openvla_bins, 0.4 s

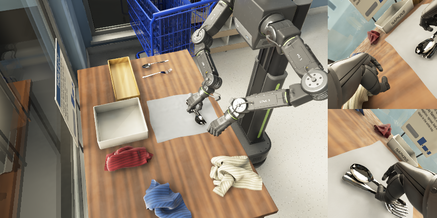R 164 16 1445, 3 68 74, -94 26 -21, 8, tips 14 25 90, 15 54 91, 5 36 62, -8 34 56, -18 33 50. L 248 113 1281, 3 67 74, 97 -21 15, 8, tips 15 -25 90, 15 -54 92, 6 -37 62, -8 -34 55, -18 -32 50. Base. Camera 1906, -3 -67 -74

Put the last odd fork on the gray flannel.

118 109 124 128 135 136 24 128 128 128 128 128 128 128 128 128 128 128 128 128 128 128 128 128 128 128 128 128 25 128 128 128 128 128 128 128 128 128 128 128 128 128 128 128 128 128 128
